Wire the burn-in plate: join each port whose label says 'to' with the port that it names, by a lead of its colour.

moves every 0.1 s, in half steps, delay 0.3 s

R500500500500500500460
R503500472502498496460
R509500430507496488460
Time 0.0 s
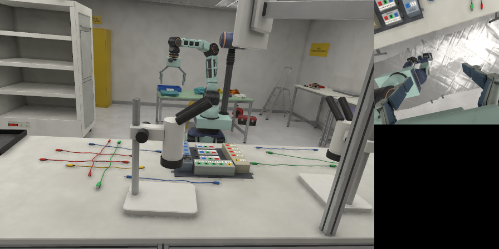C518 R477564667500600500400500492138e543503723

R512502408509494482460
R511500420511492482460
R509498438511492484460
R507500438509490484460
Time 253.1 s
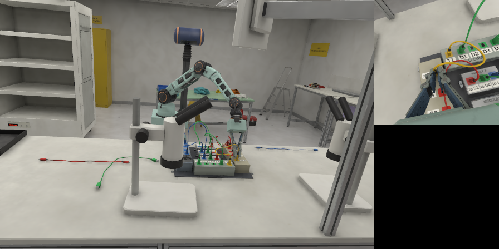C518 R575628542504582443400499493008e526531643

R500520500500500502500
R500522500
R500526500
R500528500502500502500
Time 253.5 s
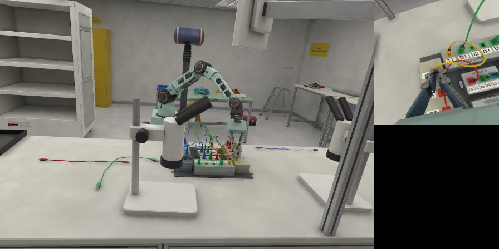C518 R575629542504582443400499493008e526532643

R500530500
R498532500502500502500
R498534500
R498538500502502502500
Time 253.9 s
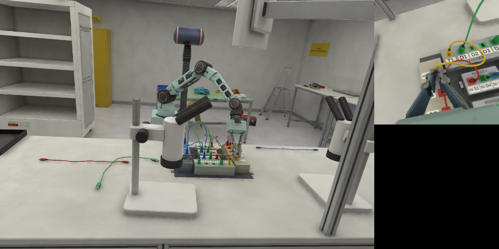C518 R575629542503581441400499493008e528532644

hold
R502506496502500500500
hold
hold
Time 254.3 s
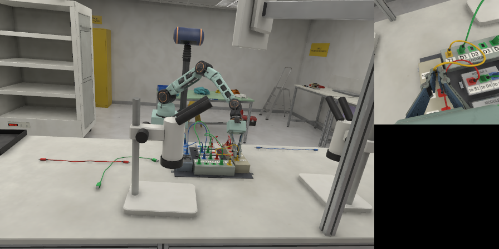C518 R575629542503580440400498492008e528533645

R502506496
hold
hold
R502512496
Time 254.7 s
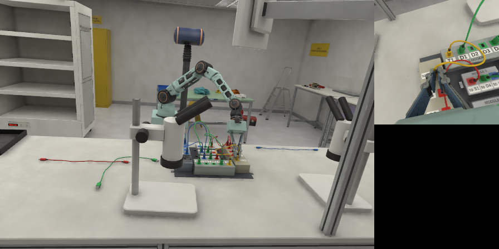C518 R575629542503580441400498492008e528532645

R502516496
R502520496
R502524496
R502528496
R502532496
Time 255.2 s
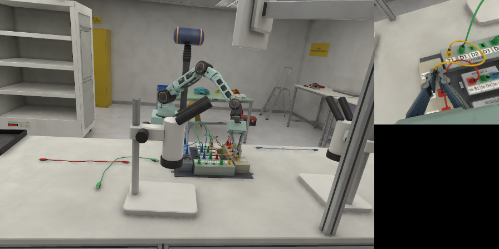C518 R575629542503580440400498493008e528532645

R502536496
R502540496
R502546496
R502550496
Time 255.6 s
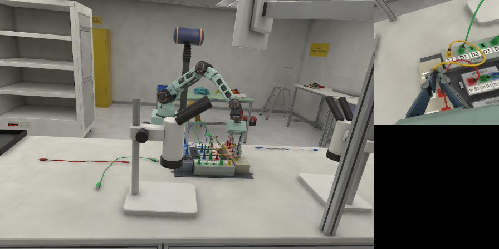C518 R575629542503580440400498492008e529533645

R502554496
R504508494502500500500
R504508494504500502500
hold
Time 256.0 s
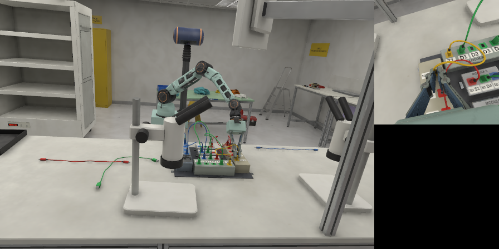C518 R575630542504579439400499492008e529533645

hold
hold
hold
R502502498500500500500
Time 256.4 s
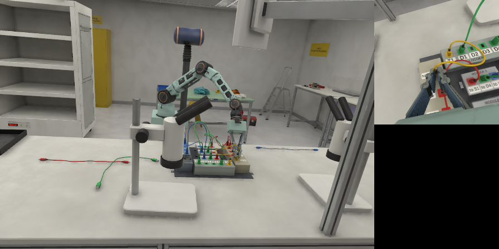C518 R575630542503580440400498493008e529533645

hold
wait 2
R500500500
hold
hold
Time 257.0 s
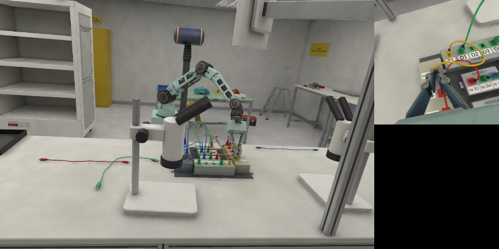C518 R575630542502580440400497493008e529532645

hold
R500500500500500500511
hold
hold
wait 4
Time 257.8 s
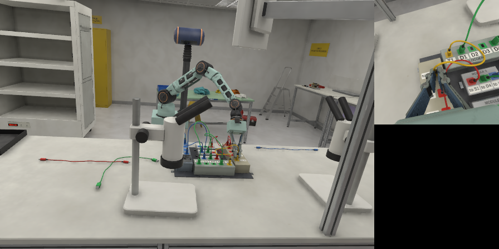C518 R575630542503580440400498493008e528532646

R502494496
R502484494502500498500
R501478490
R499476488
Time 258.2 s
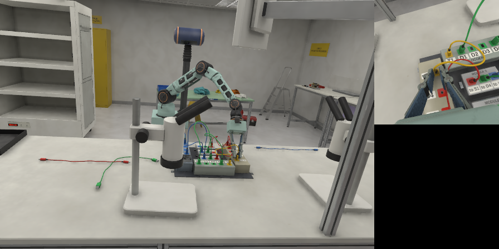C518 R575629542503580440400498493019e528532646

R500482492
R500492496
hold
R500500500
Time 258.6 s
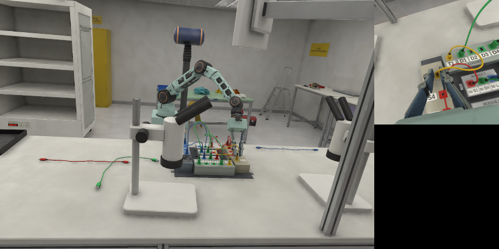C518 R575626541503580441400498493019e526531644

R500500500500500500481
hold
hold
hold
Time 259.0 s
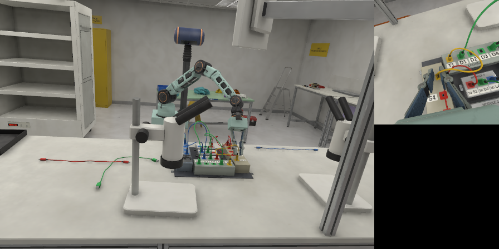C518 R575624540503580441400499492019e526531644

hold
hold
hold
hold
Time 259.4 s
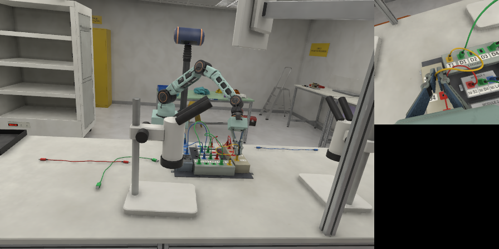C518 R575624540503580441400498493006e526531644

R500500502
R500498504498500502500
R500498508
R498500508
R498502506
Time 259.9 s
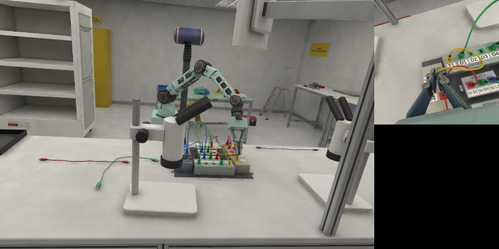C518 R575624540503580440400499493004e526531644

R498506506
R500508506502500502500
R500510506
R500512506
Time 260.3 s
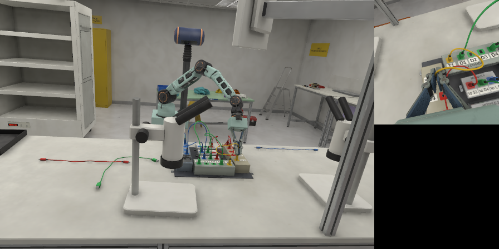C518 R575624540503579439400498492004e527531645

R498516506
R498518506
R500520506
R500522506
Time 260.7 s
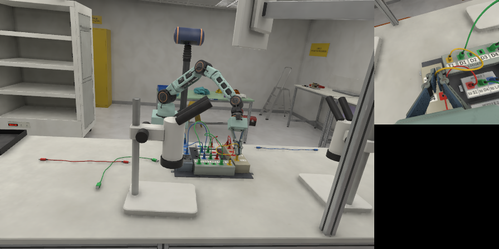C518 R575624540503579439400498492003e527531645

R500526506
R500528506
R500530506
R502504498500500500500
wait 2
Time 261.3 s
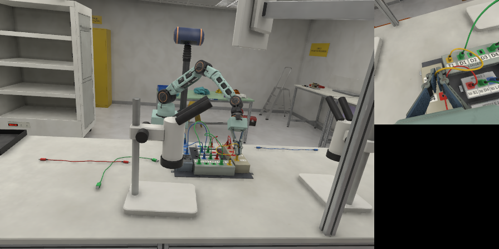C518 R575624540503579438400498492003e527531645

hold
hold
hold
R502504498500500500513
